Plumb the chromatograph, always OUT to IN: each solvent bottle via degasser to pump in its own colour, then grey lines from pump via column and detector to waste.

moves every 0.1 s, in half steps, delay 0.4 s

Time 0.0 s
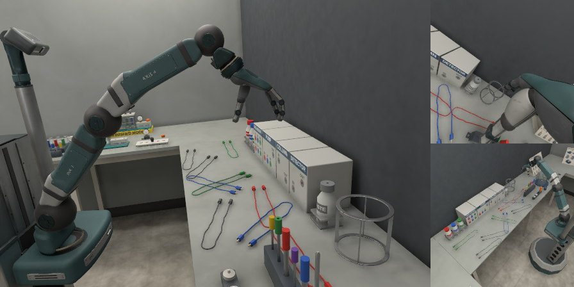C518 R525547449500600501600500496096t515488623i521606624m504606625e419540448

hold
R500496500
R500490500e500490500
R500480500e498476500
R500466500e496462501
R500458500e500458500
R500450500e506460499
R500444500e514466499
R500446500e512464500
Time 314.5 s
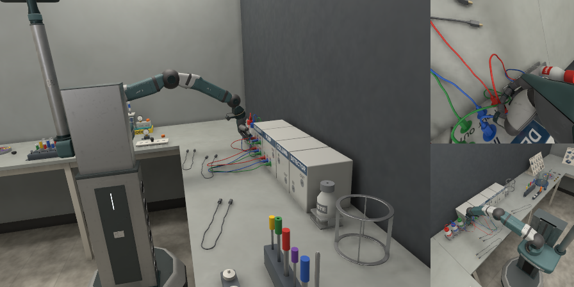C518 R537623645552571453487561578000t518536606i520552608m506544568e440531626

Rt500509496i502491494
Ri502490494m500500499
hold
Rt499510496
R513494502t499511495i502489493
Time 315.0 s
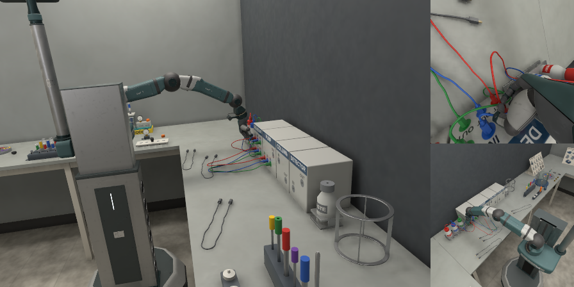C518 R539624645552572453487561578000t519537605i519552608m506544568e440535626

R504496501
R498498500t499512495i502488492m500501499
R496498499
Rt500513494i503487491
R500500500
Rt501513493i503486490m500500499
hold
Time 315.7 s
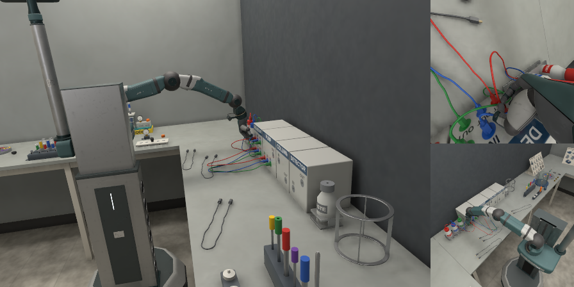C518 R539624645552571453488561578000t519537605i519552608m506544566e440532626

Rt500508495i502492493m500499501
Rt499499500i500504498m500500502
Rt498492502i498512499m500499507
Rt498490503i498513500m500500505
Rt499490503m500501504
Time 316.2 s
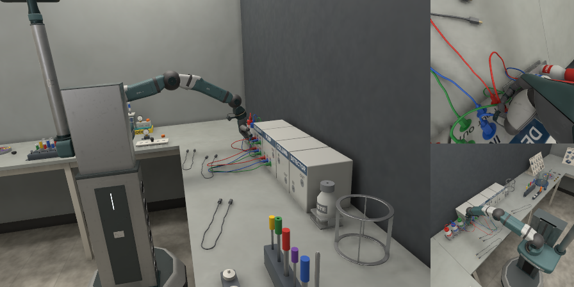C518 R539624645552571453488561578000t519538606i519552608m507544565e440533626

Rt500496499m500500502
Ri500501500m500500503
R498498500i500499500
R489490506500498500500
R476478513
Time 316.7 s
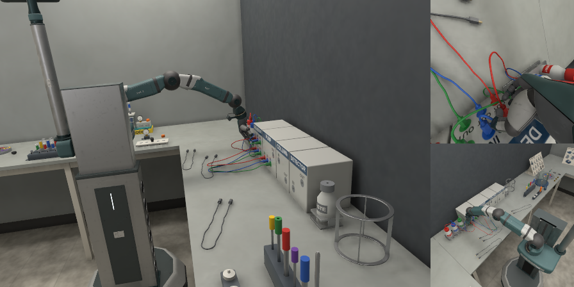C518 R539624645552571453488561578013t517528607i517566608m507544573e440533626

R466470513500496500500
R459468508t500501500
R449466499
R442464495500498502500
R448468494
R462476495
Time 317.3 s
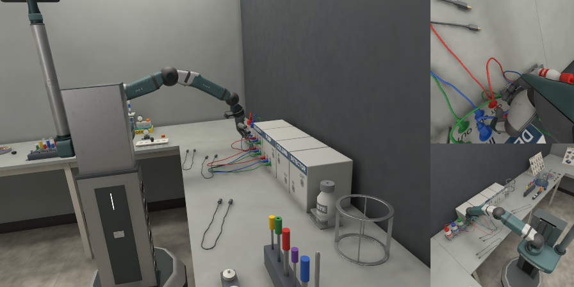C518 R534619647553571454486561578012t517528606i517565608m507544574e436522627

R481488497
hold
R500500498500500500500
hold
hold
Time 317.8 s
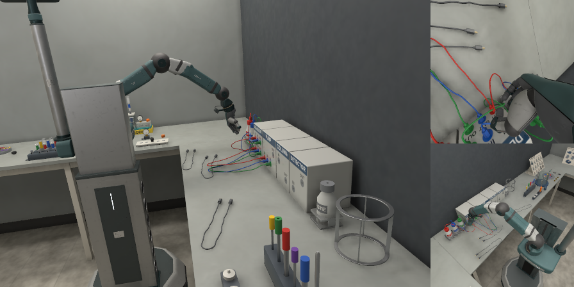C518 R522612646554571455485561578011t517528606i517565608m507544574e429509626

R496504501504508499500t500498500i500502500
R488508500508516499500
R481512497510526500500
R477514498514532499500
R475516497516534499500
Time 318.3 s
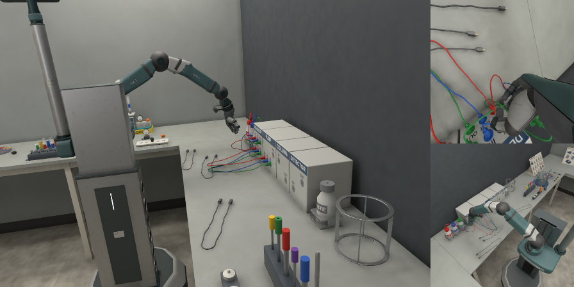C518 R521611646553571455485561578011t517528606i517565608m507544574e429509626

R473516499516534499500
R473514497516534499500
R475514497516534499500
R475514497518534499500
R475516497518534499500
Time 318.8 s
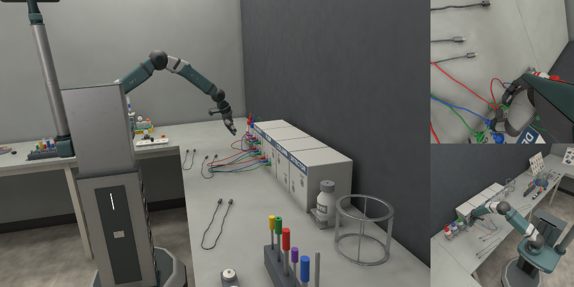C518 R516615645542576451507551586014t517527606i517567608m507544574e427506625

R475516497518534499500
R477516496518534499500
R477514496518532499500
R475514495518532501500
R475516495518532501500
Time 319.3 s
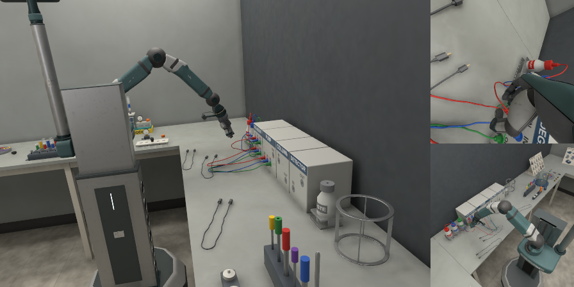C518 R509620644528583452535538586014t517527606i517567608m507544574e425503624

R475516495518532501500
R475516495520532498500
R475514495520532498500
R475514495520532500500
R474516493520532500500
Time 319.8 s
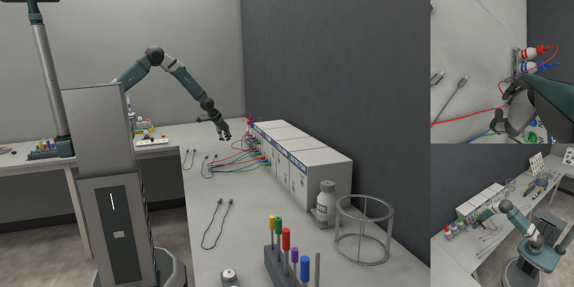C518 R502624643515591460559524577014t517527606i517567608m507544574e424501623

R476516492520532500500
R474516493520532500500
R475516495520532500500
R475516495522532500500
R474516493522532500500
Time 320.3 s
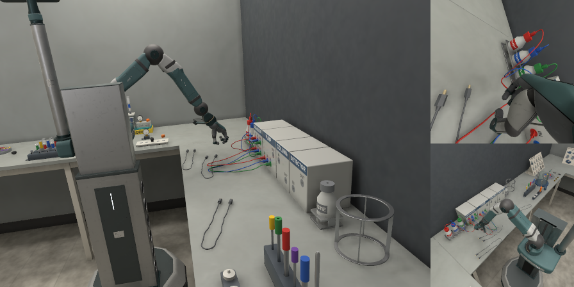C518 R495628642506597475580511559014t517527606i517567608m507544574e424500622

R474516493522530500500
R474516493522530500500
R472516493522530500500
R472518491522530500500
R472518491522530500500
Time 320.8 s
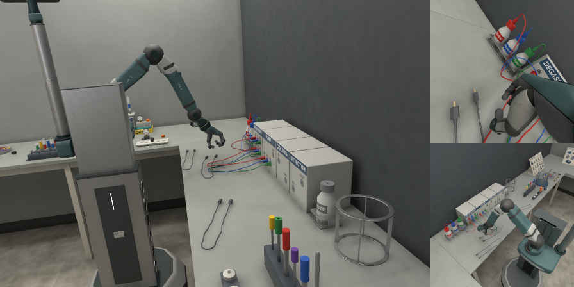C518 R488632641501600493594501535014t517527606i517567608m507544574e424500621

R472518493522530500500
R474516493524528499500
R472516493524528499500
R472518491525528501500
R472518493525528501500
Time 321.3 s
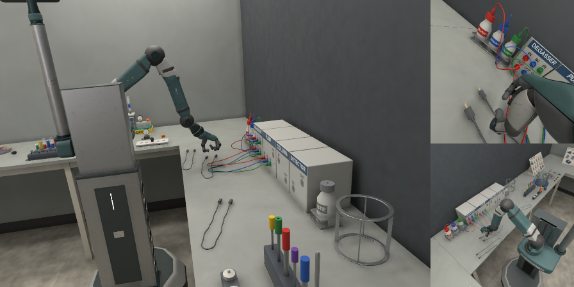C518 R481637640502599514600497508014t517527606i517567608m507544574e426502620

R474518493524526499500
R478514494518520499500
R485508497512514500500
R492504500506508501500
hold
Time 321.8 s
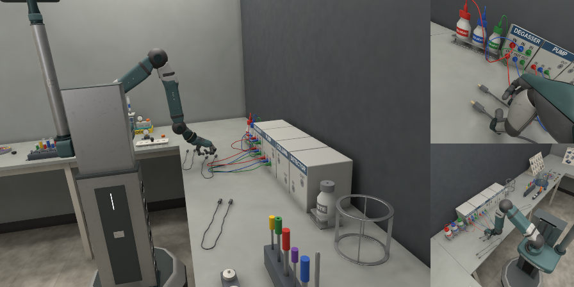C518 R474641639508594534598498482014t517527606i517567608m507544574e429507620

R500500500500500500500
hold
R501502504
R504506524500494500500
R511510545500490500500
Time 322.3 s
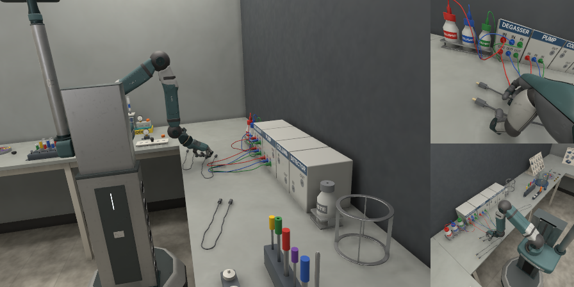C518 R471642639511591541596500473014t517527606i517567608m507544574e430508620

R512516553500488500500
R509520547500490500500
R506526529500494500500
R501528514
R501518504
hold
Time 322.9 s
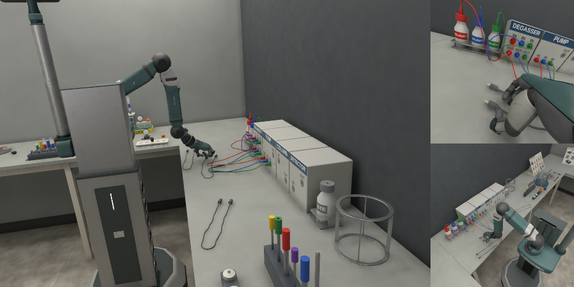C518 R473646648508591541598500480014t517527606i517567608m507544574e431512626

Rt500505500i500495500
hold
hold
Ri501496501
Ri501496501
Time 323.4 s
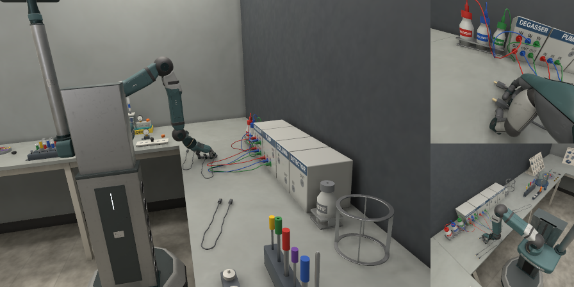C518 R474649650508591542598500481013t518527606i518566607m507544574e432515628

Rt500502501i501495501
Rt500499501i499500500
Rt501508496i501492495m500500498
Rt502517490i503484489m500500497
Rt503522487i505480486m500500497
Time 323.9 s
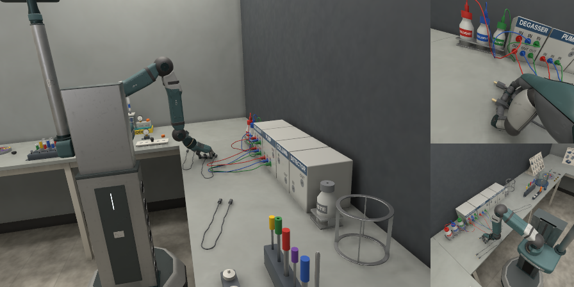C518 R474649650508591542598500481005t518532606i519560608m507544574e432515628

Rt502519489i504483489m500500497
Rt501517491i503484492m500500497
Rt500513494i502488495m500500497
Rt500509496i501491497m500500497
Rt501512493i502488494m500500497
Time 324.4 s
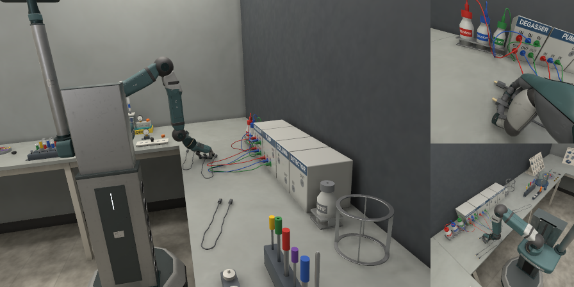C518 R474649650508591542598500481001t519534605i519558606m507544571e432515628

R500500500t501516491i503485492m500500497
R500484500t502518489i504483490m500500497
R500464500m500500497
R498448500t502514492i503487493m500500497
R500440500t501510495i502491496m500501498
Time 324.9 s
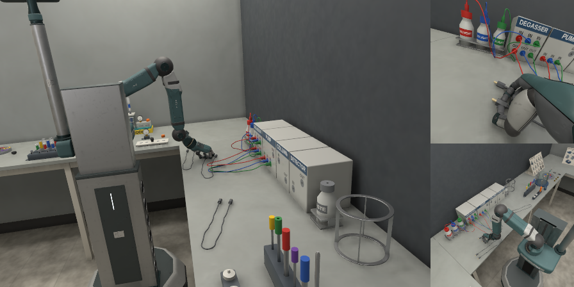C518 R474649650508591542598500481002t518534606i519558607m507544566e432515628

R500430500
R500424500
R498436500
R500454500
R502478502
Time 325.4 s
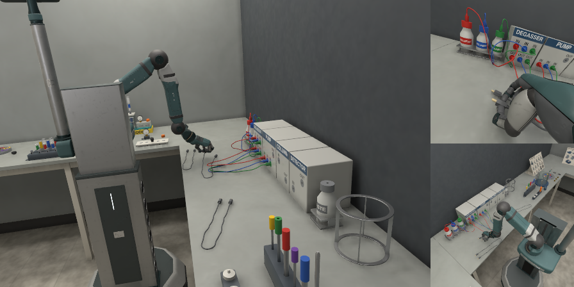C518 R474636650508591542598500481002t518534606i519558607m507545562e425503625

R500492502
hold
hold
B499500500
B491500500
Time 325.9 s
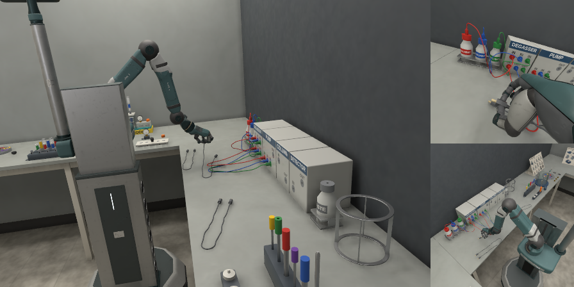C518 R474626650508591541598500481002t517534606i520558607m507545562e418495623

B476500500
B460500501
B450500501
B447500501
B452500501
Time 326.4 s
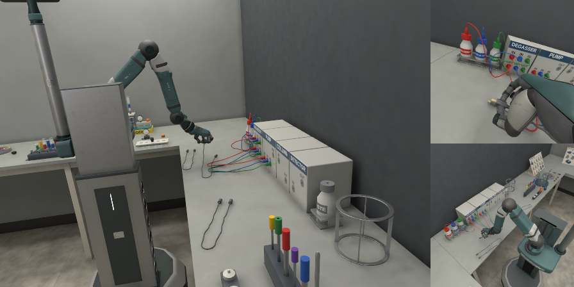C518 R474626647508591541598500481002t517534606i520558607m507545562e419495619

B464500501
B481500501
Rt503510494
hold
hold
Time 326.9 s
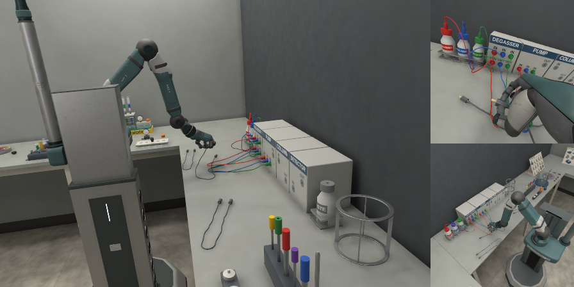C518 R478626622508590542598500482002t517534606i520558607m507545562e422495595

hold
hold
hold
hold
hold
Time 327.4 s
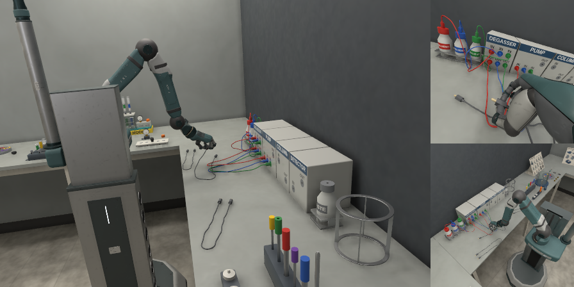C518 R478626621508591542598500482002t519534606i520558607m507545562e422495594

R510496490503508504500
R524492477506516509500
R538486464508524513500
R545482459511530514500
R548482454513534516500
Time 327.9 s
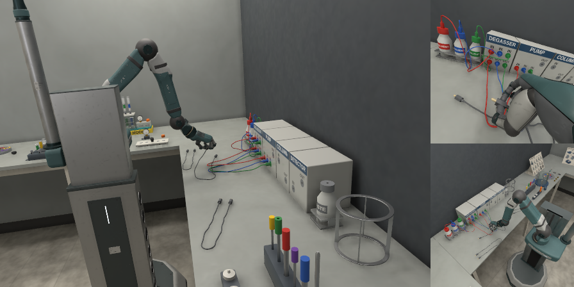C518 R479626621508590542598501480002t519534606i520558607m507545562e422495593

R550482452513534516500
R552482450513534516500
R552482450511532514500
R551486448511534514500
R549488448513534514500
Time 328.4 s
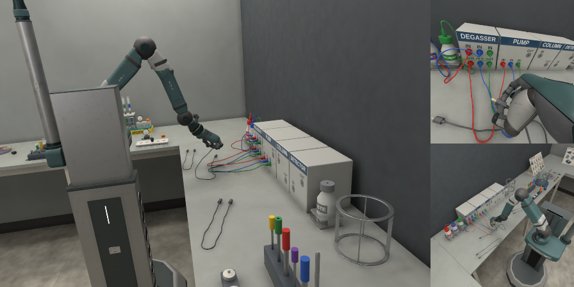C518 R490621611508587549588517456002t519534606i520558607m507545562e422493587

R550492450513534514500t501512493i501490495
R552496450511534514500
R553502447511534514500
R551506448511534514500t502514491i501488493
R551510448511534514500t502517490i502486492
